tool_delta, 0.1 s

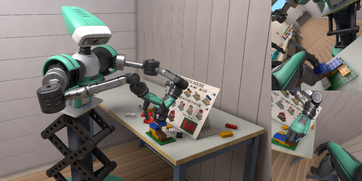R 78 465 1085, 0 100 0, 97 -1 23, 44, tips 15 17 124, 24 77 125, 6 77 125, -10 40 66, -22 39 60. L 125 551 1248, -1 100 1, 91 0 41, 26, tips 15 -25 124, 23 -66 125, 6 -66 125, -10 -43 56, -22 -42 51. Base. Camera 1426, 0 30 96, 100 1 0

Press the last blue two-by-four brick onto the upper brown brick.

R500500500500500500501t500500500i500500500r500500499l500499500 L491498509499499494485t503470489i498516495m500514494r500500500l501501500 B500500500
